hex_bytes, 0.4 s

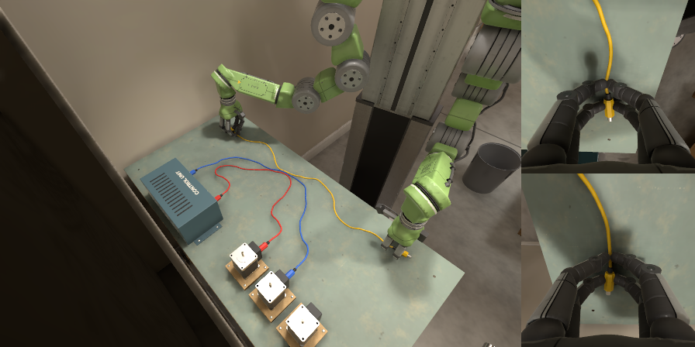R -176 799 921, 0 100 -1, -73 0 -69, 0, tips 19 -4 147, 18 11 148, -18 14 145, -18 -11 145. L 331 798 367, 0 100 0, 73 0 68, 0, tips 18 4 148, 18 -9 147, -18 -10 145, -18 14 145. Base. Camera 814, -6 76 64, 100 8 0

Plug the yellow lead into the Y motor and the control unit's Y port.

7F98107AE7E479779CFFF80080080080080080080080080080080080C7FE7F879F8617D9879FF280080080080080180C800800800800800800800800800
